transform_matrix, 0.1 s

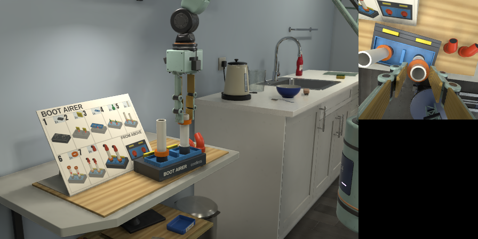R 693 -99 212, 0 0 -100, -47 -88 -1, 51. Base. Camera 486 1211 518, 17 -96 -24, -99 -17 0
matrix: 0.881 -0.474 0.002 0.693 -0.474 -0.881 0.005 -0.099 0.000 -0.005 -1.000 0.212; gripper: 0.051
base: 0.000 0.000 0.000

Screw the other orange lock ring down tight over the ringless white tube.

matrix: 0.881 -0.474 0.006 0.693 -0.474 -0.881 0.004 -0.099 0.004 -0.006 -1.000 0.183; gripper: 0.042
